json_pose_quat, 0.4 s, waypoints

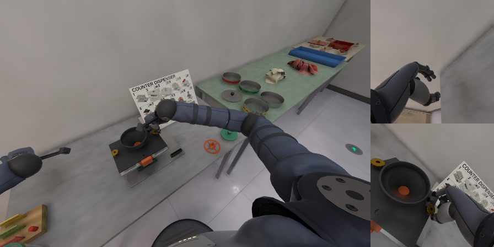R 552 -32 177, 1 0 -100, 91 42 1, 3, tips 0 33 124, 30 56 125, 7 45 69, -10 41 61, -21 41 56. L 577 483 152, 12 48 -87, -87 -38 -33, 38, tips 15 -20 124, 24 -73 126, 6 -73 125, -10 -40 66, -21 -39 60. Base. Head -21 47. Camera 125 -28 662, 64 -24 -73, -35 -94 0
{"right": {"position": [0.552, -0.032, 0.177], "rotation": [0.003, 0.540, 0.842, 0.004], "gripper": 0.003, "thumb": [0.000, 0.033, 0.124], "index": [0.030, 0.056, 0.125], "middle": [0.007, 0.045, 0.069], "ring": [-0.010, 0.041, 0.061], "little": [-0.021, 0.041, 0.056]}, "left": {"position": [0.577, 0.483, 0.152], "rotation": [0.245, -0.827, 0.500, 0.079], "gripper": 0.038, "thumb": [0.015, -0.020, 0.124], "index": [0.024, -0.073, 0.126], "middle": [0.006, -0.073, 0.125], "ring": [-0.010, -0.040, 0.066], "little": [-0.021, -0.039, 0.060]}, "base": [0.000, 0.000, 0.000], "head": [-0.362, 0.818]}

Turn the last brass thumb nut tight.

{"right": {"position": [0.553, -0.032, 0.177], "rotation": [0.000, 0.536, 0.844, -0.001], "gripper": 0.000, "thumb": [0.015, 0.042, 0.122], "index": [0.021, 0.047, 0.121]}, "left": {"position": [0.577, 0.483, 0.151], "gripper": 0.039, "thumb": [0.016, -0.020, 0.124], "middle": [0.007, -0.073, 0.125], "ring": [-0.010, -0.040, 0.065]}, "base": [0.000, 0.000, 0.001]}
